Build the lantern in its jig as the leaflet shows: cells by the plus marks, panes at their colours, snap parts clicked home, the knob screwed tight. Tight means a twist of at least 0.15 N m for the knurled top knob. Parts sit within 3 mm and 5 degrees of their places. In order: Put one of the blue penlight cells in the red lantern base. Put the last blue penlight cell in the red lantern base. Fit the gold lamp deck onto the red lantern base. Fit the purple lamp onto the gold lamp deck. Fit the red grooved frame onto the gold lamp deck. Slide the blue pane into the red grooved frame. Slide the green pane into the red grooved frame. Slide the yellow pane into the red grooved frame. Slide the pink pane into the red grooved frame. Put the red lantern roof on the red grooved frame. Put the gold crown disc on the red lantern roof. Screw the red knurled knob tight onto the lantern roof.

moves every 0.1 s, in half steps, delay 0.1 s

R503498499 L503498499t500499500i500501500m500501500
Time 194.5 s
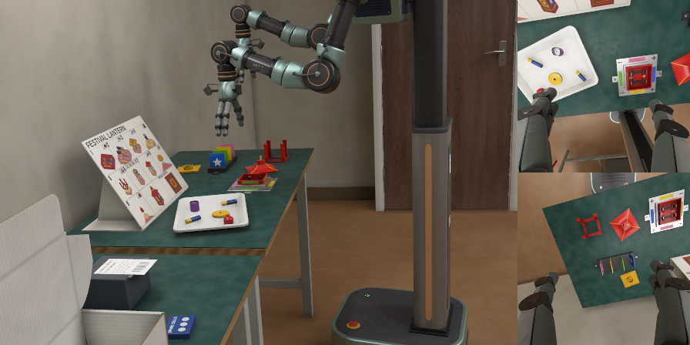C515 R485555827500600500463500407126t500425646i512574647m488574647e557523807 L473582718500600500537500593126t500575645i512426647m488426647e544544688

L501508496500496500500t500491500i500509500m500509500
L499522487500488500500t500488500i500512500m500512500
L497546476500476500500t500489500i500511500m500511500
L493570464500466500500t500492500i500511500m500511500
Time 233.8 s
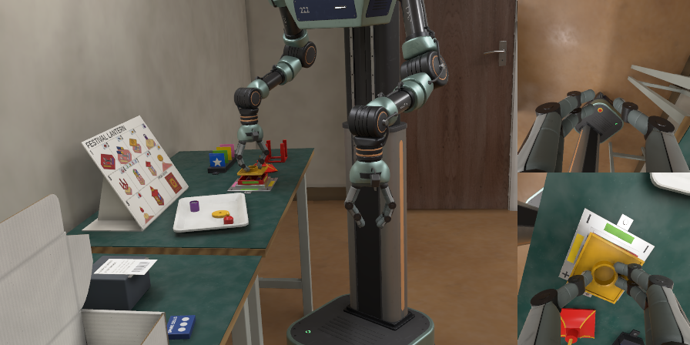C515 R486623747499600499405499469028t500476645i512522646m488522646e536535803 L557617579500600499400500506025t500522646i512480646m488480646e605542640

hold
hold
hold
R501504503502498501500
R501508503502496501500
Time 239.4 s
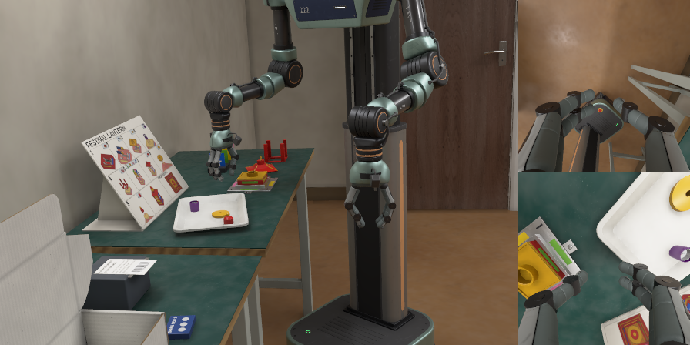C515 R462620716500600500440500420044t500469645i512529646m488529646e518549771 L557617579500600499400500506025t500522646i512480646m488480646e605542641

R431502406500452500500
R440504417500456500500
R456504438499466502500
R468504456499474502500
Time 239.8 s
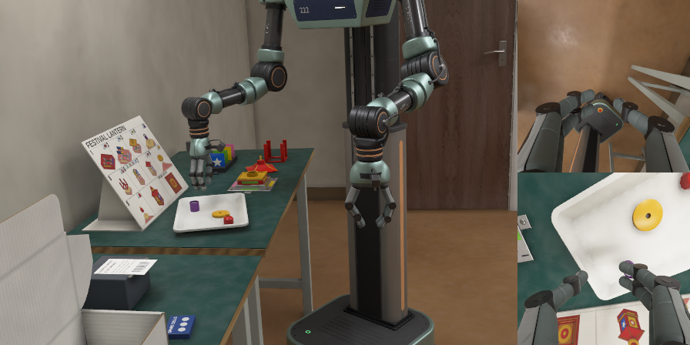C515 R448621696501600500471501404044t500469645i512529646m488530646e504548750 L557617579500600499400500506025t500522646i512480646m488480646e605542641

R478506472499482502500
R485506483499488502500
R492508490500492500500
R495506494
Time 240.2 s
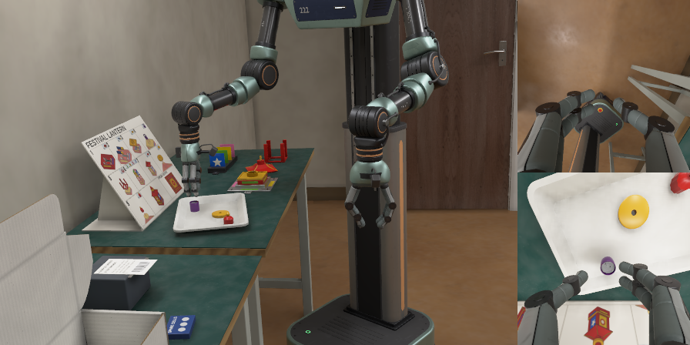C515 R442623688500600500486500401044t500469645i512529646m488530646e498545742 L557617579500600499400500506025t500522646i512480646m488480646e605542641

R498504499
hold
hold
hold
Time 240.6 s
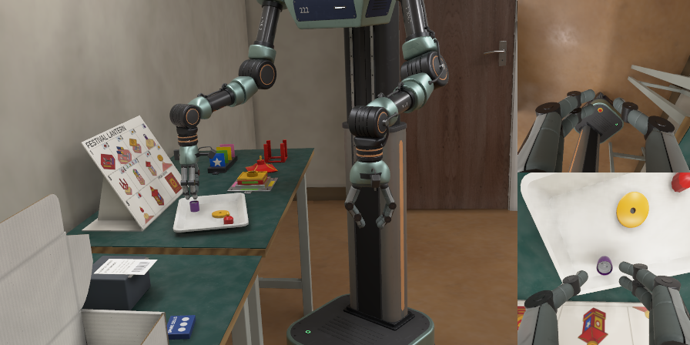C515 R441624687500600500487500401044t500469645i512529646m488530646e497544741 L557617579500600500400500506025t500522646i512480646m488480646e605542641

hold
R501512503
R502528501t500504500i500496500m500496500
R502532501499498502500t500505500
R500528500i500495500m500496500
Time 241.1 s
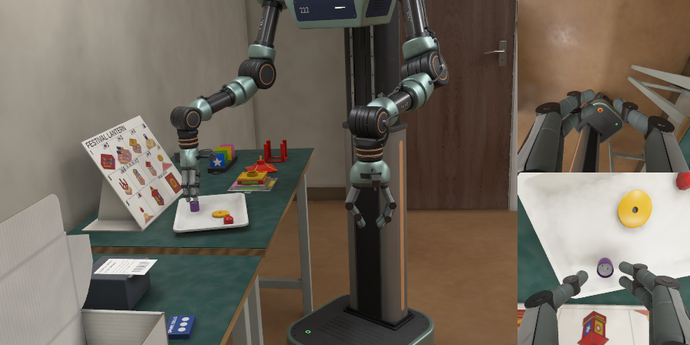C515 R442627687500600500487500401043t500469645i512529646m488529646e496544740 L557617579500600499400500506025t500522646i512480646m488480646e605542641

R501516503t500505500i500496500m500496500
Rt500505500i500496500m500496500
Ri500496500m500496500
Rt500505500i500496500m500496500
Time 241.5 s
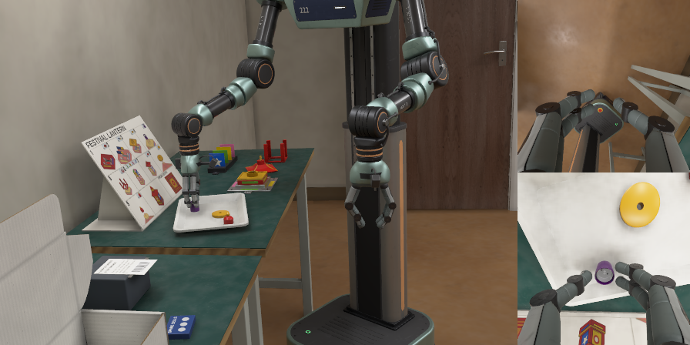C515 R441631687500600500488500401031t500476645i512524646m488524646e495543739 L557617579500600500400500506025t500522646i512480646m488480646e605542641

Rt500505500i500496500m500496500
Ri500496500m500496500
Rt500499500i500496500m500501500
Rt500501500i500500501m500499500
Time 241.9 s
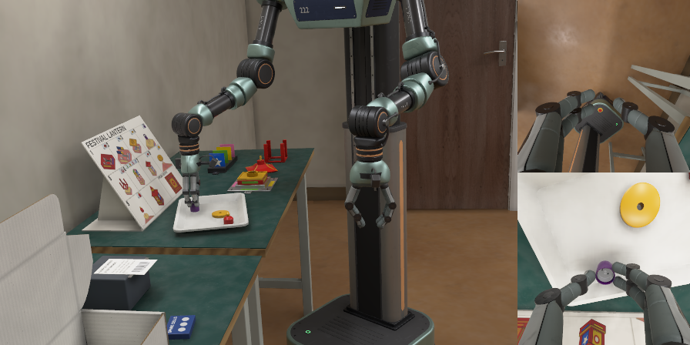C515 R441631687500600500488500401023t500480646i512520646m488521647e495543739 L557617579500600500400500506025t500522646i512480646m488480646e605542641

Rt500514495i500491497m500490497
Rt500527487i500482492m500480492
R502496501i500481491m500480492
R502484501t500524488i500480492m500479492
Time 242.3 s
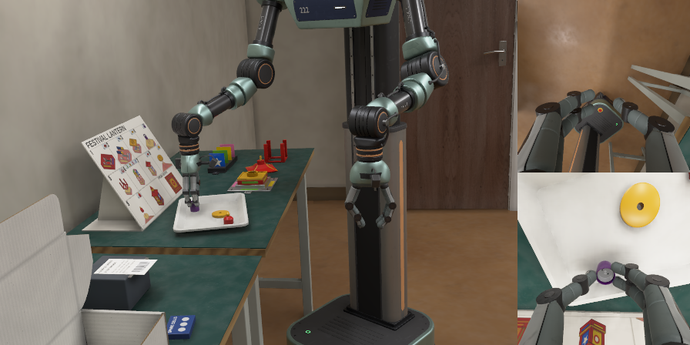C515 R441631687500600500488500401019t500482645i512518646m488520646e495543739 L557617579500600500400500506025t500522646i512480646m488480646e605542641

R502468504
R504454512498500499500
R507444522497498501500
R512434535497496501500
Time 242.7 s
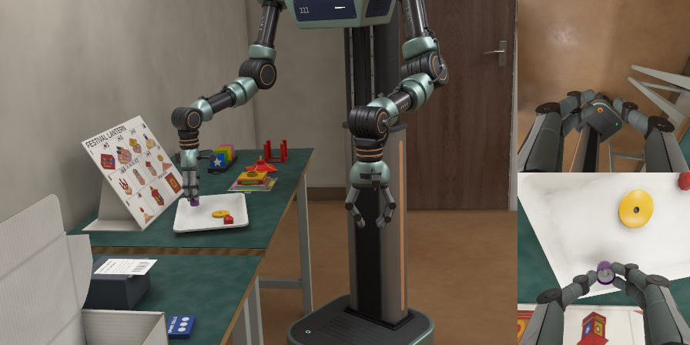C515 R442625688500600499488499401018t500483644i512518646m488519646e497545742 L557617579500600500400500506025t500522646i512480646m488480646e605542641

R515434542496496499500t500527487i500478491m500477491
R514448536496496499500t500530484i500475489m500474489
R509466526t500532481i500473487m500472487
R504482515
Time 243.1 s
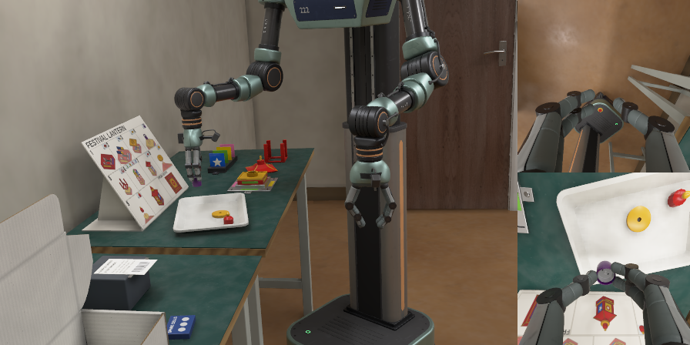C515 R444612695499600496491496400018t500483644i512518646m488519646e502548752 L557617579500600500400500506025t500522646i512480646m488480646e605542641

hold
Rt500532482
hold
hold
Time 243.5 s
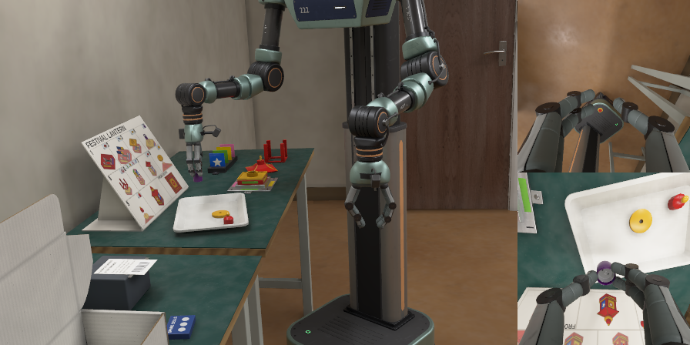C515 R445610697499600496491496400018t500484644i512518646m488519646e503548754 L557617579500600500400500506025t500522646i512480646m488480646e605542641

B493501498
B480501493
B465502488
B453503485
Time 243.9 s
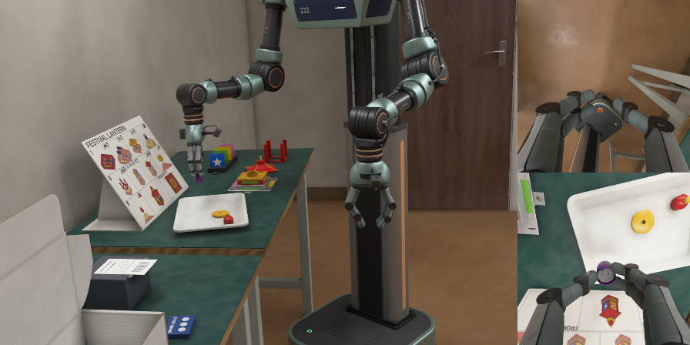C515 R446611699500600497491497400018t500484644i512518646m488519646e506548757 L557618580500600500400500507025t500522646i512480646m488480646e607542643

B445505482
B440505480
B438505479
B441505480
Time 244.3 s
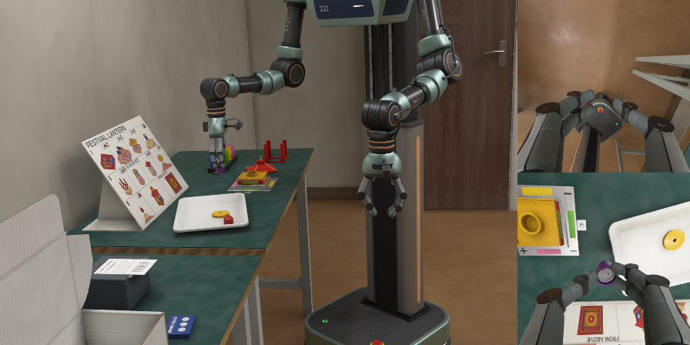C515 R464610721499600496485496401018t500484644i512518646m488519646e525548775 L569617597500600499401500512025t500522646i512480646m488480646e620542655

B448504483
B457503486
B469502489
B484502494
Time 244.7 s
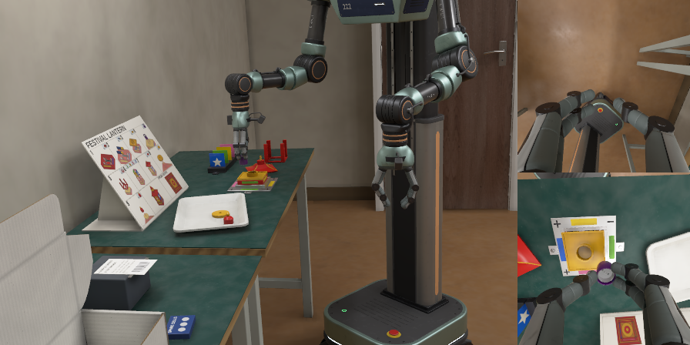C515 R481610741499600496480496402018t500484644i512518646m488519646e545548791 L579617611499600499401500517025t500522646i512480646m488480646e633542667

hold
hold
hold
hold
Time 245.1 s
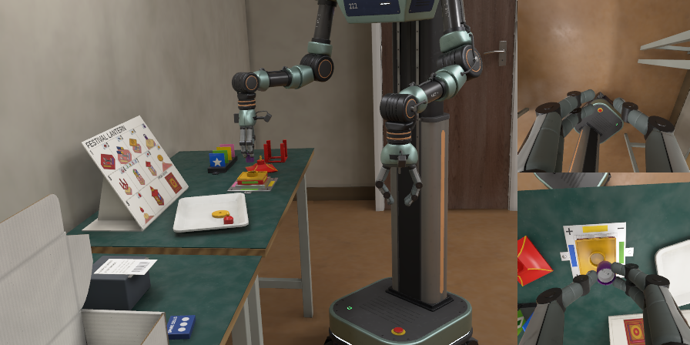C515 R484610744499600496479496402018t500484644i512518646m488519646e549548794 L581617613499600499402500518025t500522646i512480646m488480646e636542669

hold
hold
hold
hold
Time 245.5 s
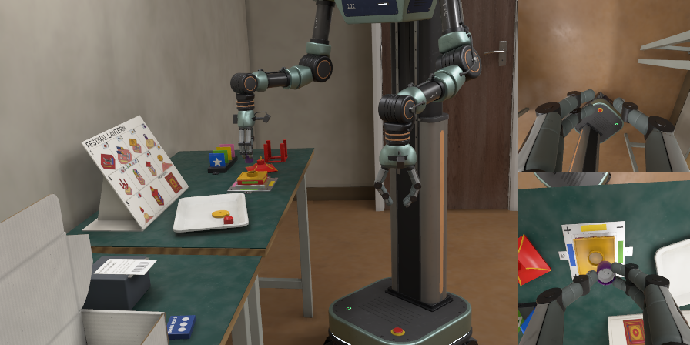C515 R484610744499600496479496402018t500484644i512518646m488519646e549548794 L581617613500600499402500518025t500522646i512480646m488480646e636542669

hold
hold
R506508512
R511518522500498500500
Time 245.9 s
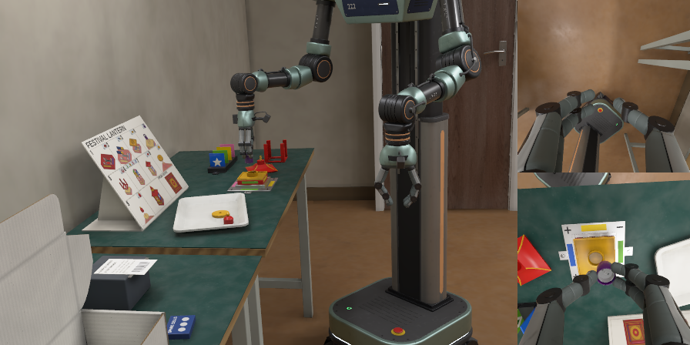C515 R484610744499600497479496402018t500484644i512518646m488519646e549548794 L581617613500600500402500518025t500522646i512480646m488480646e636542669

R510522521
R505522513
R503518507
R499512502
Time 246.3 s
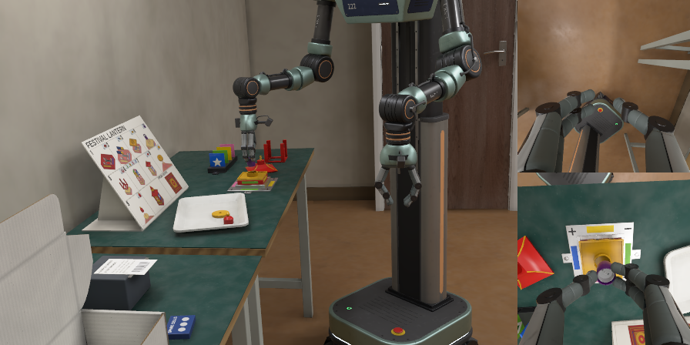C515 R486615748499600497480497402018t500484644i512518646m488519646e550548796 L581617613500600499402500518025t500522646i512480646m488480646e636542669

R500506500
hold
Rt500531483i500472487m500471487
hold
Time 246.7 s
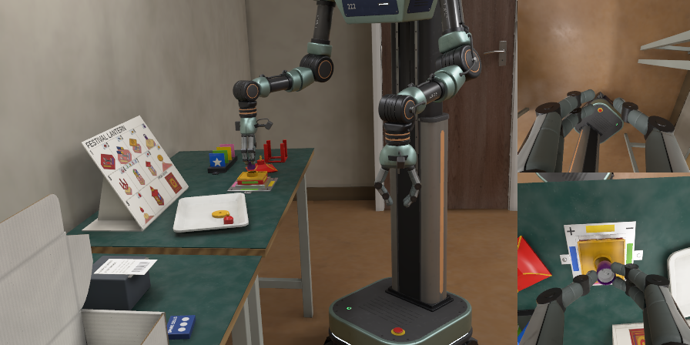C515 R485617747499600497480497402018t500484644i512518646m488519646e550548796 L581617613500600500402500518025t500522646i512480646m488480646e636542669

hold
L502498501
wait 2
R501500503
R502502504502500501500
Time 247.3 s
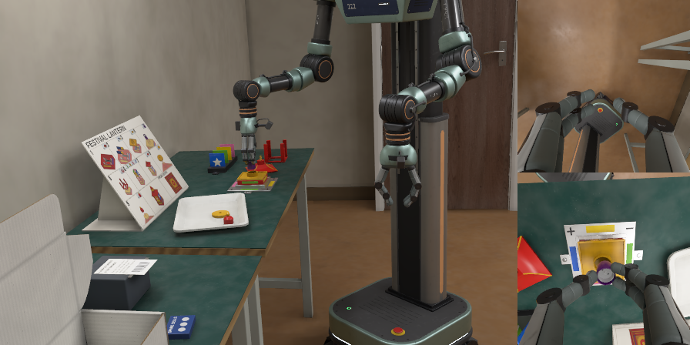C515 R486617748499600497480497402018t500483644i512518646m488519646e550548796 L581617613500600500402500518025t500522646i512480646m488480646e636542669

R504506505503500502500
R505510503504500501500
R503510502
R501510503
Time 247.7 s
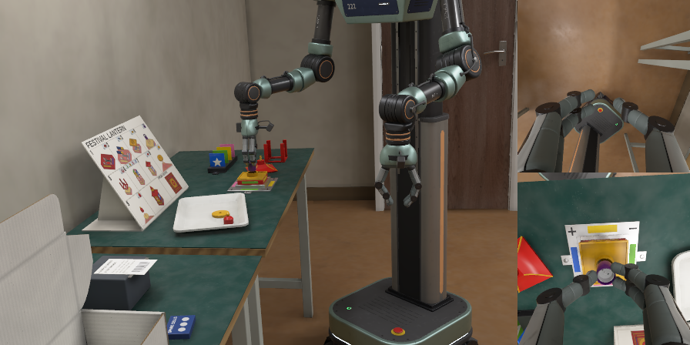C515 R486619748499600499480499402018t500483644i512518646m488519646e550548795 L581617613500600500402500518025t500522646i512480646m488480646e636542669

R501510503
R501510503
R502510501
R502510501
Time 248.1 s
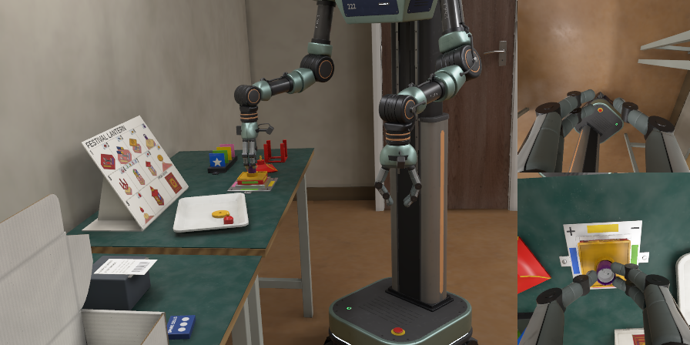C515 R486621748499600499480499402018t500483644i512518646m488519646e550548795 L581617613500600500402500518025t500522646i512480646m488480646e636542669

R502510501
R502510501
R502510501
R502512501
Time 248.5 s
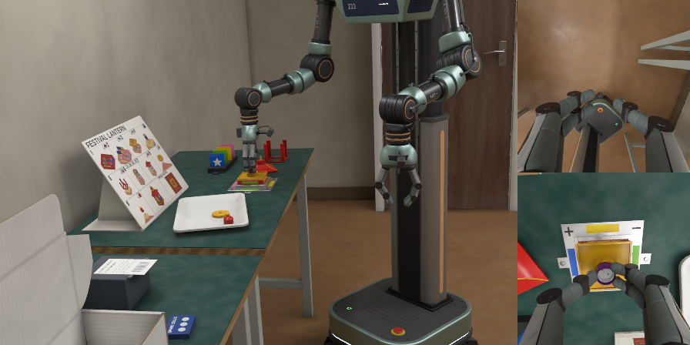C515 R486623748498600499480499402018t500483644i512517646m488519646e550548795 L581617613500600500402500518025t500522646i512480646m488480646e636542669

R503516502
R502522504
R502524504t500532481i500474488m500473488
hold
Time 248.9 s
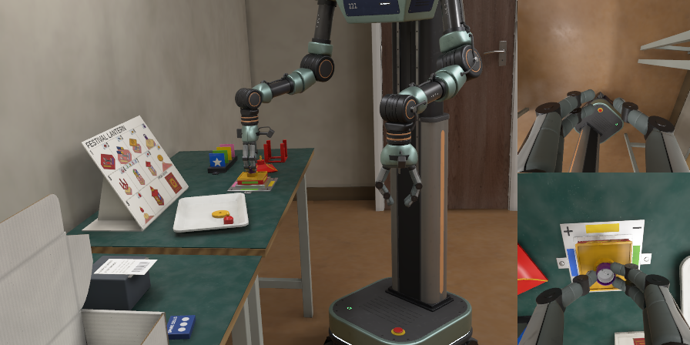C515 R486624748498600499480498402018t500483644i512517645m488518645e549548794 L581617613499600499402500518025t500522646i512480646m488480646e636541669

hold
R503522502501500498500t500531482i500475489m500474489
R503514502t500516493i500488496m500487496
R503508502t500500501i500500501m500500501
R502504504t500499500i500502500m500502500
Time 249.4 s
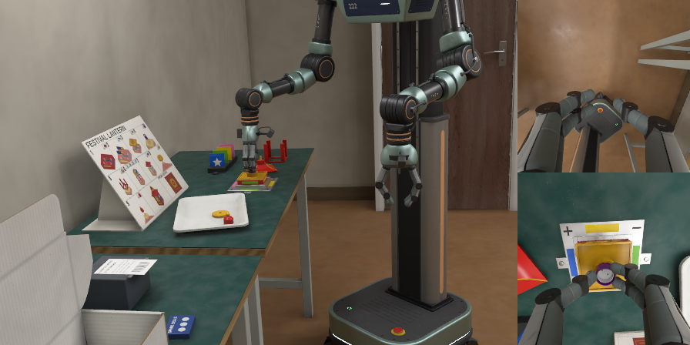C515 R486623748498600499480498402019t500482644i512517645m488519646e550548794 L581617613499600500402500518025t500522646i512480646m488480646e636542669

R502498504t500498500i500503500m500503500
R502482504t500497500i500504500m500504500
R502466504t500499500i500502500m500501500
R505458513500496500500t500490500i500510500m500509500
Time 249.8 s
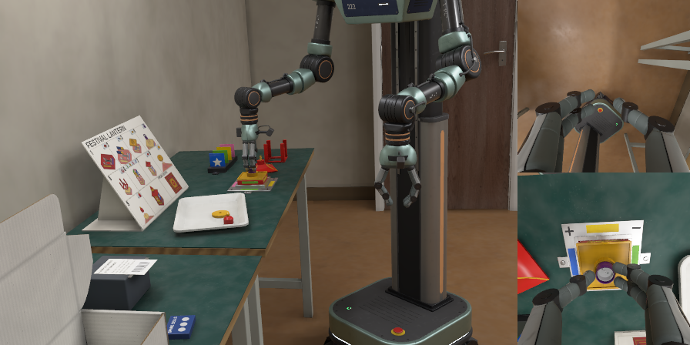C515 R486621748498600499480499402026t500479644i512521646m488522646e550548795 L581617613500600500402500518025t500522646i512480646m488480646e636542669

R510460531500490500500t500481501i500518501m500518501
R515464559500482500500t500474501i500525501m500525501
R521466585501476498500t500472500i500528500m500528500
R525472605501474498500t500472500i500529500m500529500
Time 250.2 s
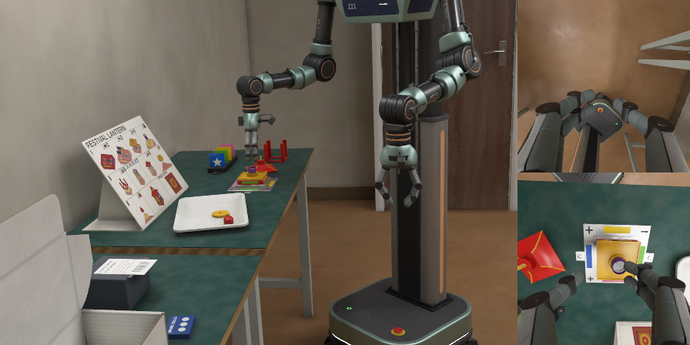C515 R488613757498600499490499401066t500458646i512540647m488541647e553548803 L581617613500600500402500518025t500522646i512480646m488480646e636542669

R527476616500472500500t500478499i500522499m500521499
R529480620500470500500
R530484618501468498500
R530490618501468498500t500498500i500502500m500502500
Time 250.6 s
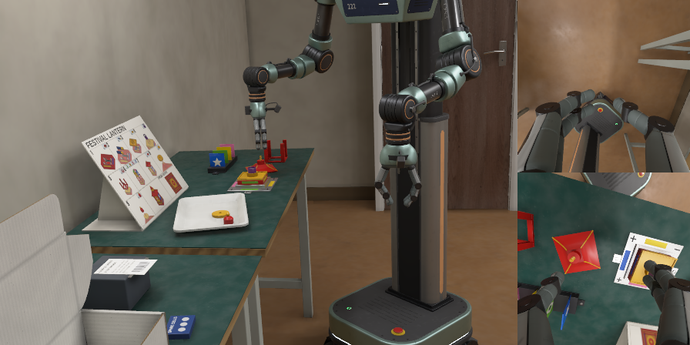C515 R495608782499600499512500401115t500433645i512565647m488566647e554542831 L581617613500600500402500518025t500522646i512480646m488480646e636542669

R528494617501470498500
R529496620501470498500
R529500623501470498500
R527504611500472500500
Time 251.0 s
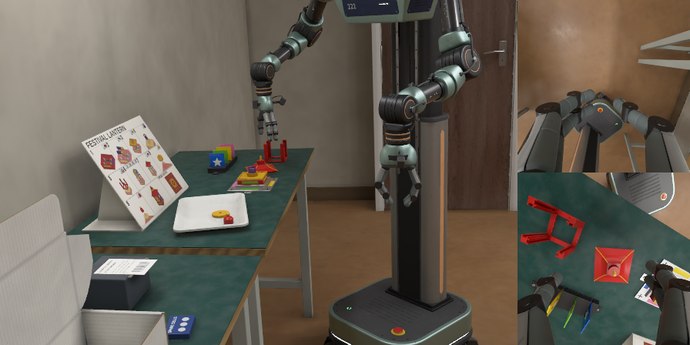C515 R501607807500600500534500406118t500432645i512567647m488567647e548518860 L581617613500600500402500518025t500522646i512480646m488480646e636542669

R526508606502474501500
R523512586500478500500
R517512563500482500500
R512512542500488500500
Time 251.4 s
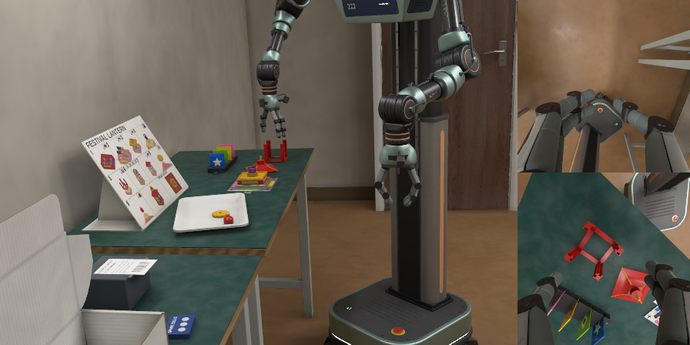C515 R506610827500600500550500414118t500432645i512567647m488567647e534491870 L581617613500600499402500518025t500522646i512480646m488480646e636542669

R508512530503492499500
R507510517502494501500
R504508508500496500500
R502504504
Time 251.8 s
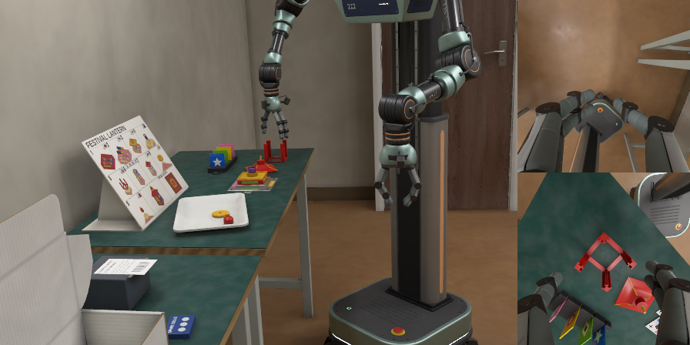C515 R508612833500600501556501417118t500432645i512567647m488567647e534489870 L581617613500600499402500518025t500522646i512480646m488480646e636542669

R502502501
hold
hold
hold
hold
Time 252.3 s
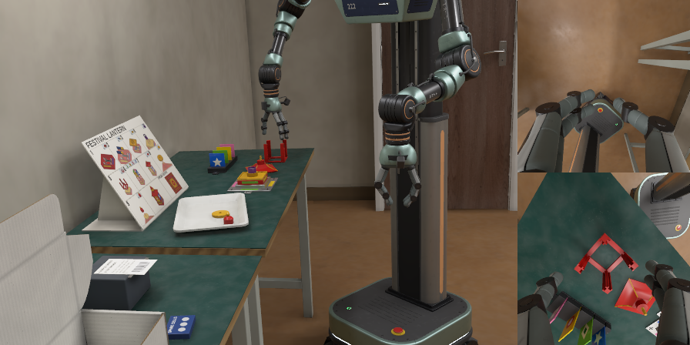C515 R508613833500600501556501417118t500432645i512567647m488567647e536491870 L581617613500600499402500518025t500522646i512480646m488480646e636542669

hold
R503496499
hold
R503498499
hold
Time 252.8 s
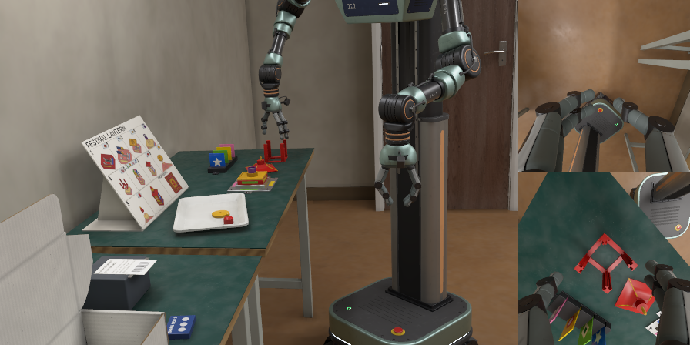C515 R508613833500600501556501417118t500432645i512567647m488567647e535490870 L581617613500600499402500518025t500522646i512480646m488480646e636542669

hold
R502516501
R502534501499498502500t500506500i500496500m500496500
R504540501t500507500i500495500m500495500
R504534501i500495500
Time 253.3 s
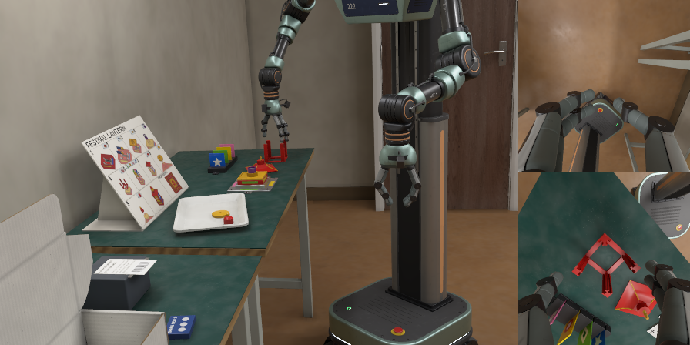C515 R508617833500600500556500417116t500433645i512566647m488566647e542497870 L581617613500600499402500518025t500522646i512480646m488480646e636542669

R503522499i500495500m500496500
Ri500495500m500496500
Rt500502500i500495500m500496500
Rt500503500i500495500m500496500
